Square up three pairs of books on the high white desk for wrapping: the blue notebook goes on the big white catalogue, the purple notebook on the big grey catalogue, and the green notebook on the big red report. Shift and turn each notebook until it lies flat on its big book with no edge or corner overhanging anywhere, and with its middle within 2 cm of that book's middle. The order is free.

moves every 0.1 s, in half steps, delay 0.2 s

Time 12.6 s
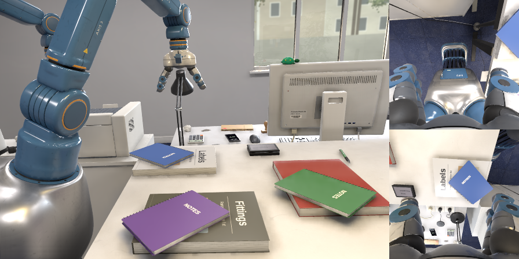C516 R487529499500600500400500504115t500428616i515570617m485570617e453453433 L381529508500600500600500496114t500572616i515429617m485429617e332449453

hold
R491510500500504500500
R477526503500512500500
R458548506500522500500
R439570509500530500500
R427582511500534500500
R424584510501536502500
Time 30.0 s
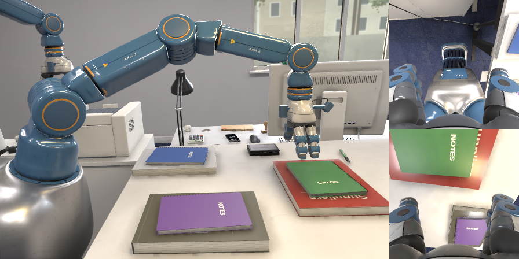C516 R565562434500600499503499400115t500428615i515571618m485571617e490494446 L381529508500600500600500496114t500572616i515429617m485429617e332450453

hold
hold
hold
hold
hold
hold
hold
hold
R499500498
done
